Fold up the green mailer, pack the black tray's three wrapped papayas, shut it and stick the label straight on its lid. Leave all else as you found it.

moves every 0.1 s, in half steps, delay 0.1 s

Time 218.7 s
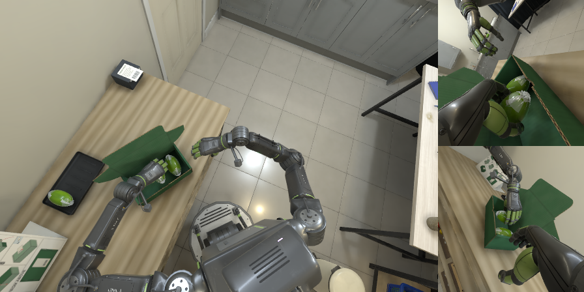C571 R507726315479598497403479486066t515506624i521587625m504588626r488588622l472590609e606717307 L453746298489595530420509441052t516492625i521425625m504423625r488425621l472428609e415688200

L502530499
L502510499
hold
hold
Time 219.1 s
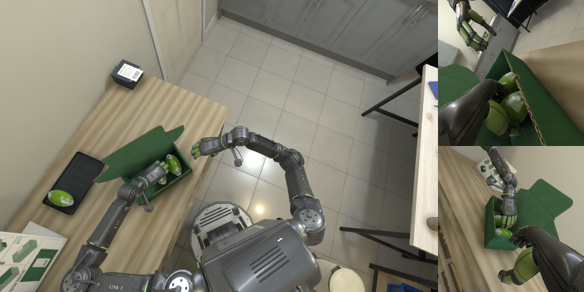C571 R507726314479598497403479486066t515506624i521587625m504588626r488588622l472590609e606717307 L453752298488595530420509441052t516492625i521425625m504423625r488425621l472428609e415690202

hold
hold
hold
hold
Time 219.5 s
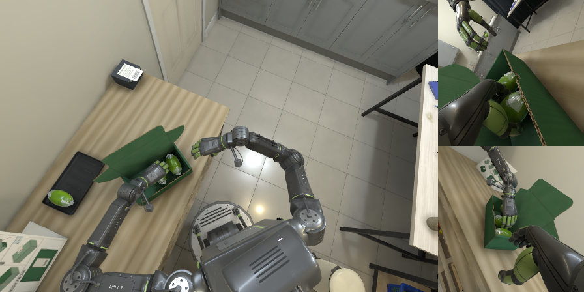C571 R507726315479598497403479486066t515506624i521587625m504588626r488588622l472590609e606717307 L453752298488595530420509441052t516492625i521425625m504423625r488425621l472428609e415690202

hold
hold
hold
hold
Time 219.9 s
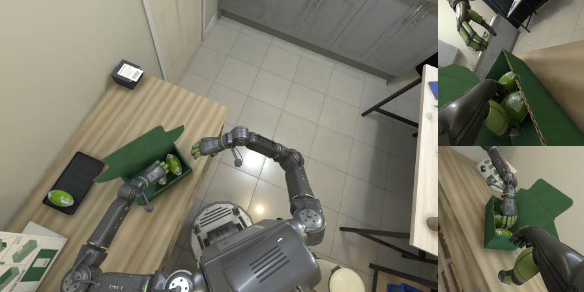C571 R507726315479598497403479486066t515506624i521587625m504588626r488588622l472590609e606717307 L453752298488595530420509441052t516492625i521425625m504423625r488425621l472428609e415690202

hold
Lt498486499r500501500
hold
hold
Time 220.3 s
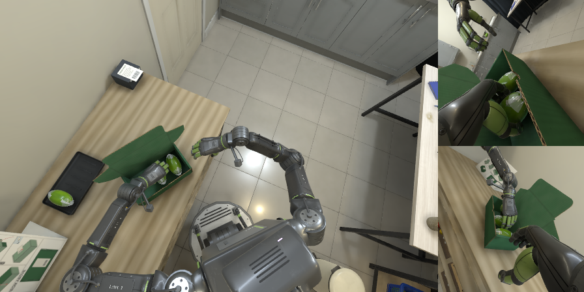C571 R507726315479598497403479486066t515506624i521587625m504588626r488588622l472590609e606717307 L453752298488595530420509441052t515491625i521425625m504423625r488425621l472428609e415690202

hold
hold
hold
L502498499t500488499i500507499
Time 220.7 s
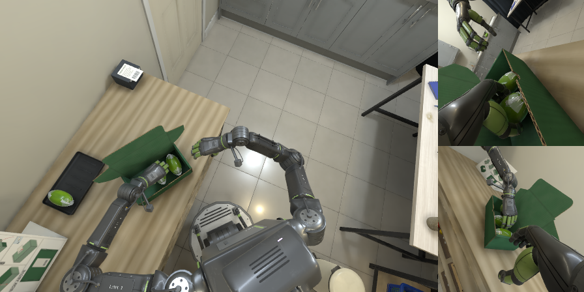C571 R507726315479598497403479486066t515506624i521587625m504588626r488588622l472590609e606717307 L453752298488595530420509441052t515491625i521425625m504423625r488425621l472428609e415690202

Lt500495500i500503500m500501500r500501500
Lt500501500i500499500m500499500r500499500l500499500
Lt500503500i500497500m500497500r500497500l500497500
Lt500504500i500495500m500495500r500495500l500495500
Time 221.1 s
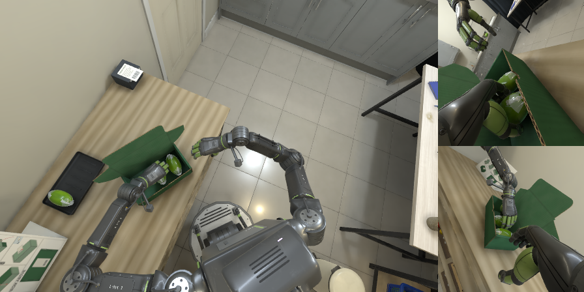C571 R507726315479598497403479486066t515506624i521587625m504588626r488588622l472590609e606717307 L453753298488595530420509441056t515494625i521423626m504422626r488424621l472427609e415690202

Lt500509500i500484500m500486500r500485500l500482499
Lm500489500
Lt500501499i500491499m500492499
Lt500496500i500499500
